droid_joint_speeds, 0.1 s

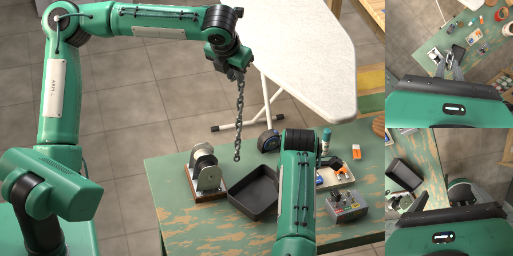R joints 104 -2 -88 66 102 -97 69, 612 121 249, 0 0 -100, 0 -100 0, 110. L joints -16 134 34 97 114 -87 69, 556 419 432, 26 23 -94, 67 -75 0, 19. Torso joints 534. Camera 181 -791 1449, 15 71 -69, 97 -23 -3

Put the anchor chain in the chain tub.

[0.00, -0.01, 0.00, -0.01, 0.00, 0.00, 0.00, 0.00, -0.26, 0.13, 0.28, -0.08, 0.00, -0.02, 0.18, 1.00, 0.002]
